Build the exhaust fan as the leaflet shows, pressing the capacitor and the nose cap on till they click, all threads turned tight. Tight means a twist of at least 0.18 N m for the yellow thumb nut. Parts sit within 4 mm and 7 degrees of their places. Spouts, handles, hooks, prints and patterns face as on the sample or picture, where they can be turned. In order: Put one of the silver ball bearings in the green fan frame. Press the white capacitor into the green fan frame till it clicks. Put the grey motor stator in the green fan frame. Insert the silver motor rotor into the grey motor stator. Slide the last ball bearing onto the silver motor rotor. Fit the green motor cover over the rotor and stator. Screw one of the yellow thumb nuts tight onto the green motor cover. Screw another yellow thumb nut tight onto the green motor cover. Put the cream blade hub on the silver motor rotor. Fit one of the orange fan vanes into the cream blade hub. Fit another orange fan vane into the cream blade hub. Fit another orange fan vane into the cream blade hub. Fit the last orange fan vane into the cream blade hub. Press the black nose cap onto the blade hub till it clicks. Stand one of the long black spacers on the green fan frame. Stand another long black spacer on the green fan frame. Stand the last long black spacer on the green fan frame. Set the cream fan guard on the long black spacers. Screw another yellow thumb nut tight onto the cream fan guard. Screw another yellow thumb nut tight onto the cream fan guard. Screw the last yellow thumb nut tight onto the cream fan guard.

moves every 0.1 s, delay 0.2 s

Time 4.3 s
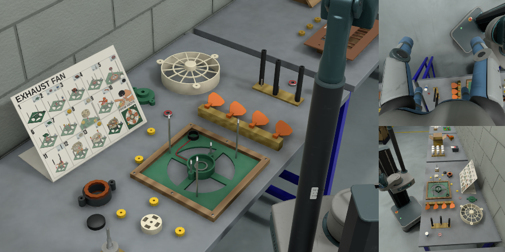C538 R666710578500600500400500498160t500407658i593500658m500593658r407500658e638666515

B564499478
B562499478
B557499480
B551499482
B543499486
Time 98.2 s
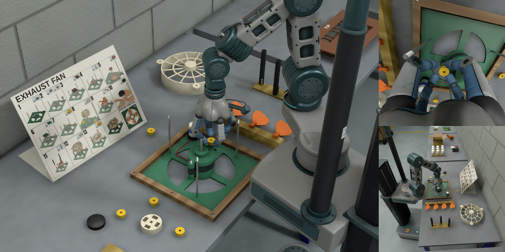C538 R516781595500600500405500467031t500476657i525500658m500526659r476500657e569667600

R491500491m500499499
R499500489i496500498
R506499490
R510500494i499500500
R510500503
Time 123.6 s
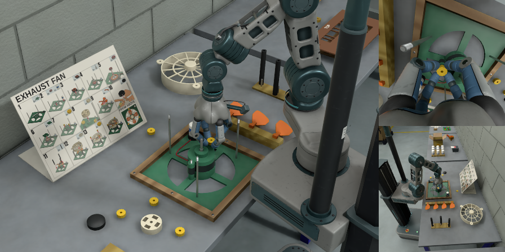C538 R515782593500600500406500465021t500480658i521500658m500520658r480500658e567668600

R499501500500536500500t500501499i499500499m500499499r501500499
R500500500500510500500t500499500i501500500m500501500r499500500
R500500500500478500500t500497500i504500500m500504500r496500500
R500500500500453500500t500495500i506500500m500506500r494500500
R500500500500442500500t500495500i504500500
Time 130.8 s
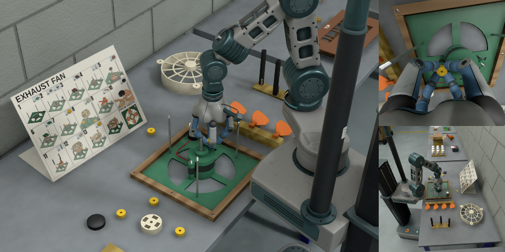C538 R515782593500600500400500507019t500480657i520500658m500519657r482500657e567668600

Rt500507497i488500494m500489495r511500495
Rt500506498i491500496m500491496r508500496
Rt500504498i493500497m500493497r506500497
Rt500502499i497500499m500498499r502500499
R500499500500496500500t500499500i501500500m500501500r499500500
R500499500500476500500t500497500i503500500m500503500r497500500
R500499500500454500500t500496500i504500500m500504500r496500500
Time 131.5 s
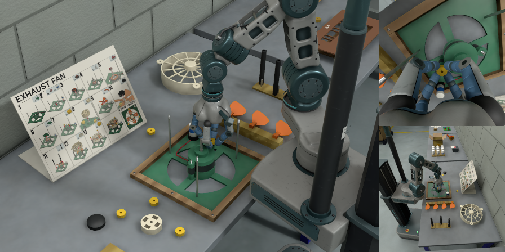C538 R515782593500600500404500529020t500480657i520500657m500519657r481500657e567667600

R500500500500442500500
R500500500500444500500t500504500i495500500m500496500r504500500
R500500500500464500500t500504500i495500500m500496500r504500500
R500500500500490500500t500504500i495500500m500496500r504500500
R500500500500522500500t500501500i498500499m500499500r501500500
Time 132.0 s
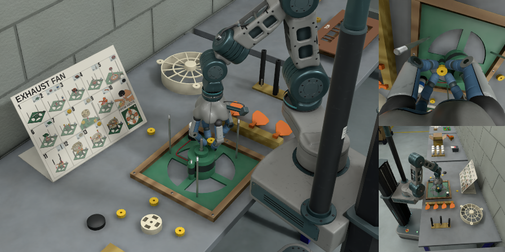C538 R515782593500600500414500449023t500478657i522500658m500521657r479500657e567667600

R500500500500547500500t500504498i493500496m500494497r506500497
R500500500500558500500t500507496i487500493m500488494r511500494
R500500500500556500500t500507497i489500495m500489495r511500495
R500500500500536500500t500501500i497500499m500497499r503500499
R500500500500510500500t500498501i502500501m500502501r498500501
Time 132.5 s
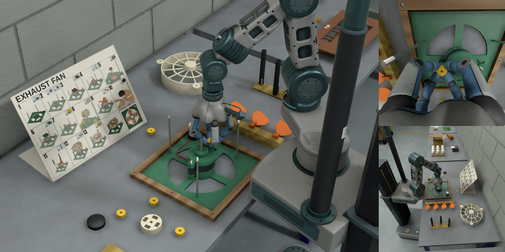C538 R515782593500600500400500497019t500480657i520500657m500519657r481500657e567667599

R500500500500478500500t500496501i504500501m500505501r496500501
R500500500500453500500t500494500i506500500m500506500r494500500
R500500500500442500500m500505500
R500500500500444500500t500506500i494500500m500494500r505500500
R500500500500464500500t500505500i494500500m500495500r505500500
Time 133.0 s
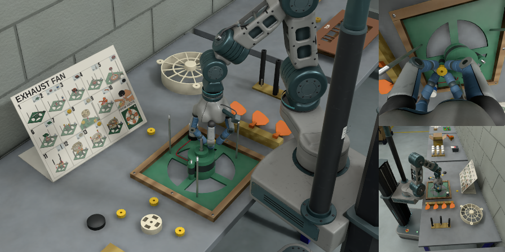C538 R515782593500600500400500495027t500477658i523500658m500523658r478500658e567667599

R500500500500490500500t500505500m500494500
R500500500500522500500t500501499i498500499m500498499
R500500500500547500500t500505497i492500496m500492496r507500496
R499500500500559500500t500509496i486500493m500487493r512500494e500502501
R500499500500556500500t500510495i484500492m500485492r515500492
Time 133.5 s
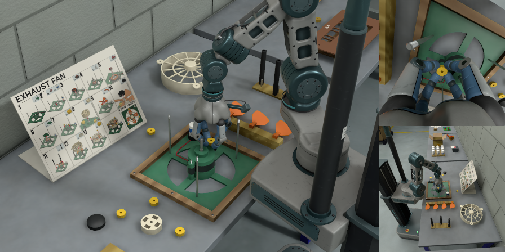C538 R515782593500600500410500456021t500480658i521500658m500520658r480500658e567667599

R500499500500536500500i485500493r514500493
Rt500509496
Rt500507497i488500494m500489495r511500495
Rt500508497i487500494m500487494r513500494
R500499500500500500500t500505498i492500496m500492496r508500496
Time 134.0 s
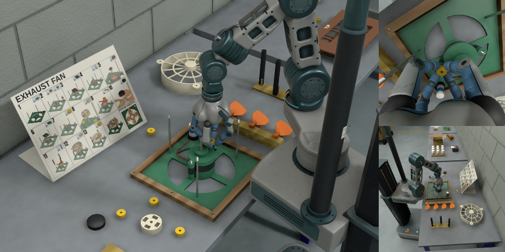C538 R515783593500600500404500528018t500481657i519500657m500518657r482500657e567668600

Rt500502499i497500499m500497499r503500499
R500499500500497500500t500499500i501500500m500501500r499500500
R500499500500476500500t500497500i503500500m500503500r497500500
R500499500500453500500t500496500i504500500m500504500r496500500
R500500500500442500500
R500500500500444500500t500504500i495500500m500496500r504500500
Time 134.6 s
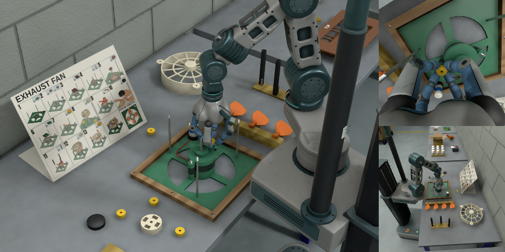C538 R515782593500600500401500515022t500479657i521500658m500520657r480500657e567668600

R500500500500464500500t500504500i495500500m500495500r504500500
R500500500500490500500t500504500i495500500r504500500
R500500500500522500500t500501499i497500498m500498499r501500499
R500500501500547500500t500505497i491500495m500493496r507500496
R500500501500559500500t500508496i486500493m500487494r513500494
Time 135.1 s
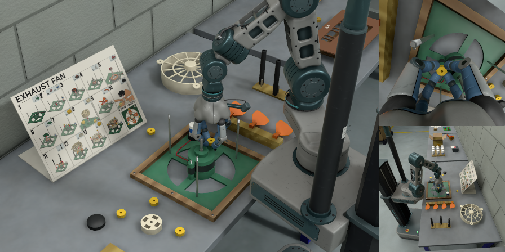C538 R515782593500600500414500449021t500479658i520500658m500519658r480500658e567667600

R500500500500556500500t500507497i488500495m500489495r511500495
R500500500500536500500t500502500i496500499m500497499r503500499
R500499500500510500500t500498501i502500501m500502501r497500501
R500500500500478500500t500496500i504500500m500505500r495500500
R500500500500453500500t500495500i505500500m500505500r495500500
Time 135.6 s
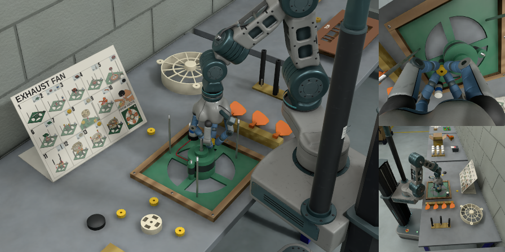C538 R515782593500600500404500528020t500480657i520500658m500519657r481500657e567667599

R500500500500442500500
R500500500500444500500t500504500i494500499m500495500r504500500
R500500500500464500500t500505500i494500499m500495500r504500500
R500500500500490500500i494500500m500495500
R500500500500522500500t500505500i501500500m500499500r504500500
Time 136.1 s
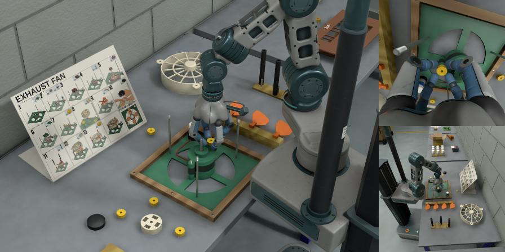C538 R515782593500600500411500455028t500476657i523500658m500523657r477500657e567667600

R500500500500547500500t500502499i496500498m500496498r502500499
R500500500500558500500t500505497i490500495m500490495r508500496
R500500500500556500500t500508495i484500492m500485492r513500493e501502501
R500500500500536500500t500509495i484500492m500484492r513500493
R500499500500514500500m500486493
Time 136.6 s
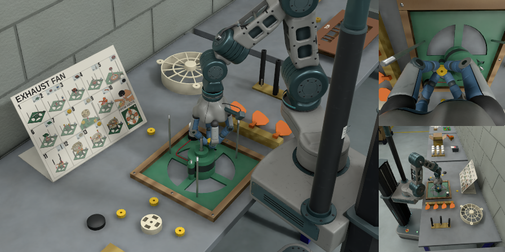C538 R515782593500600500400500497020t500480657i520500657m500519657r481500657e567667599

Rt500507497i487500494m500488494r510500495
Rt500506498i489500495m500489495r509500496
Rt500504499i492500497m500492497r506500498
Rt500502499i497500499m500497499r502500499
R500499500500501500500t500499500i501500500m500501500r499500500
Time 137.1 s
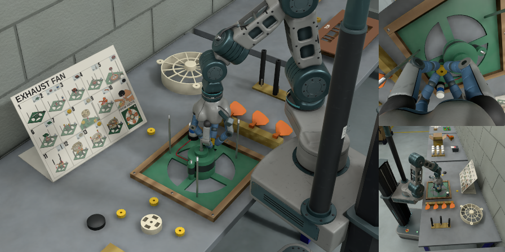C538 R515782593500600500404500529019t500480657i519500657m500518657r481500656e567668600

Rt500497499i503500499m500503499r497500499
R500500500500495500500t500497499i503500499m500503499r497500499
R500500500500475500500
R500500500500453500500t500499500i503500500m500504500r498500500
R500500500500443500500t500499501r498500501
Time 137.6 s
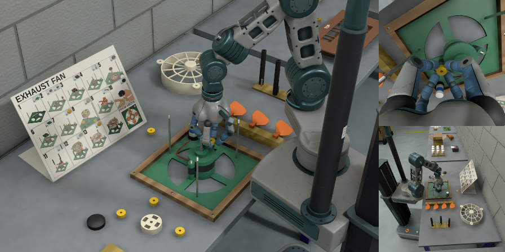C538 R515782593500600500403500522025t500477656i522500657m500521657r478500656e567668600

R500500500500446500500t500502502i497500501m500497501r502500502
R500500500500466500500t500503501m500497501r502500501
R501500500500487500500t500504500m500496500r504500500
Rt500506500i495500500m500495500r505500500
R500500500500504500500i499500500m500495500
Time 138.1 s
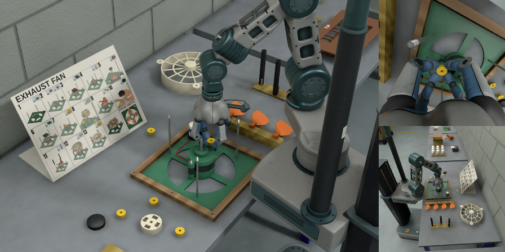C538 R515782593500600500416500446023t500479658i521500658m500521657r479500657e567668600

R500500500500524500500t500501499i498500499m500499500r501500500
R500500500500545500500t500508496i487500494m500489494r511500495
R500500500500555500500t500515491i476500487m500478487r521500488
R499500500500553500500t500520488i470500481m500471481r528500481
R499500500500534500500t500519489i471500482m500472482r528500482
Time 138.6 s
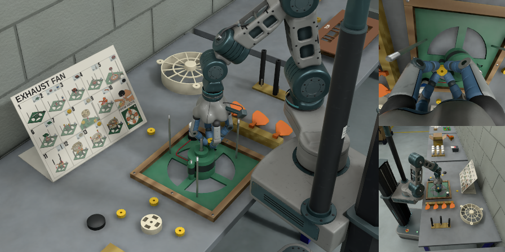C538 R515782593500600500401500486019t500481658i519500658m500519657r481500657e567667600

R499499500500513500500r527500483
hold
R499499500500500500500
Rt500514493i478500488m500479488r521500488
R499499500500502500500t500505498i492500497m500493497r507500497
R499499500500503500500t500499500i501500500m500501500r499500500
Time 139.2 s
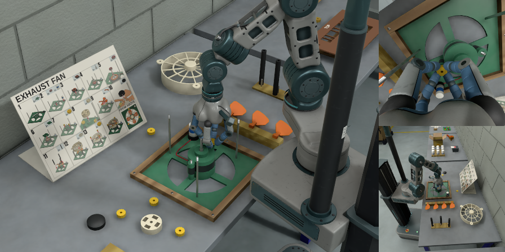C538 R515782593500600500404500527017t500482657i518500657m500518657r482500657e567667600

Rt500497500i503500500m500503500r497500500
R500500500500496500500t500496499i505500499m500505499r495500499
R500500500500475500500
R501500500500453500500t500498500m500503500
R500500500500443500500i502500500r498500500
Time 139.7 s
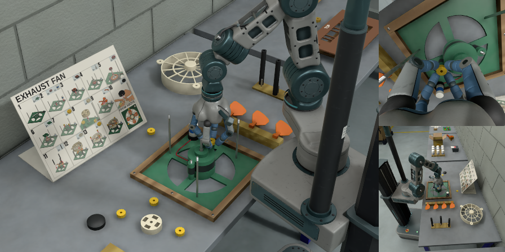C538 R515782593500600500401500515026t500477657i523500657m500523656r477500656e567667600

R500500500500446500500t500503501i496500501m500497501r502500501
R500500500500465500500i496500501
Rt500504500i496500500m500496500r503500501
Rt500505500i495500500m500495500r504500500
R500500500500504500500t500501500i494500500r505500500
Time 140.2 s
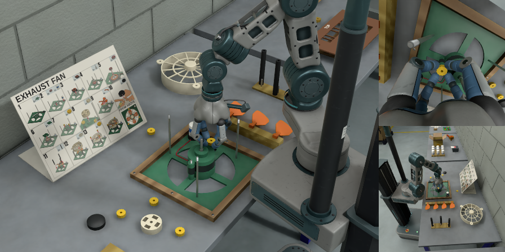C538 R515782593500600500416500446023t500479658i521500658m500521657r478500657e567667600

R500500500500524500500t500499500i499500500m500501500r505500500
R500500500500545500500t500503499i497500498m500498499r501500499
R500500500500555500500t500511496i486500493m500487494r511500494
R500500500500553500500t500518491i475500486m500476487r522500487e501503501
R500500500500534500500t500521488i469500481m500470482r529500482
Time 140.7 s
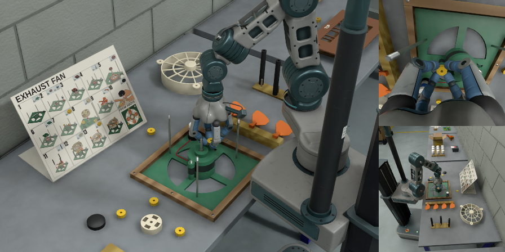C538 R515782593500600500401500486021t500480658i520500658m500520658r480500658e567667600

R500499500500513500500
Rr527500483
Rt500514493i478500488m500479488r520500489
Rt500510495i484500492m500484492r515500493
R500499500500502500500t500504499i494500498m500494498r505500498
R500499500500503500500t500499500i501500500m500501500r499500500
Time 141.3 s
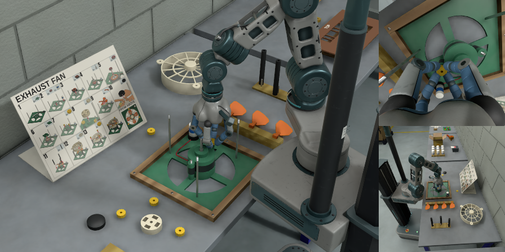C538 R515782593500600500404500526017t500482657i518500658m500518657r482500657e567668600

Rt500497500i503500500m500503500r497500500
R500500500500496500500t500496499i505500499m500505499r495500499
R500500500500475500500t500495499i506500499m500506499r494500499
R500500500500453500500t500496500m500504500r496500500
R500500500500444500500i502500500
